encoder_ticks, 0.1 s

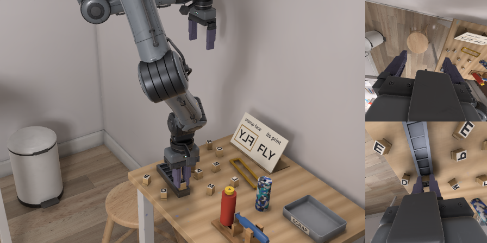R joints -8 45 -49 88 -29 -43 -3, 193 -293 844, 0 0 -100, 99 -11 0, 19. L joints 18 -7 -24 87 4 -106 22, 494 40 1121, 0 0 -100, 0 -100 0, 94. Torso joints 727. Base. Camera -494 -1311 1789, 48 71 -51, 83 -55 1
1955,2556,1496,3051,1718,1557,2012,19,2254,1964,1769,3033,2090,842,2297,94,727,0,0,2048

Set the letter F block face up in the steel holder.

1959,2551,1492,3038,1725,1562,2004,13,2254,1964,1769,3033,2090,842,2297,94,727,0,0,2048
